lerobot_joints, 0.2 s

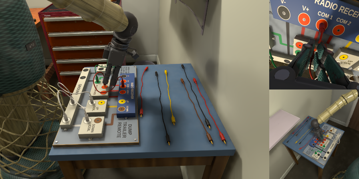R joints 125 26 48 113 130 69 48, 581 -63 71, -32 -7 -94, 24 -97 -1, 10. Torso joints 513. Camera 850 -690 493, -21 79 -58, 97 23 -3
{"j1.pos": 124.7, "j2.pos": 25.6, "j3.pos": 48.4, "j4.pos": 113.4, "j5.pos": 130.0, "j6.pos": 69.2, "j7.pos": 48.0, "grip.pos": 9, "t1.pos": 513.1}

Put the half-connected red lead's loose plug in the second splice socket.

{"j1.pos": 124.7, "j2.pos": 25.4, "j3.pos": 48.3, "j4.pos": 113.7, "j5.pos": 129.7, "j6.pos": 69.0, "j7.pos": 48.3, "grip.pos": 0, "t1.pos": 512.8}
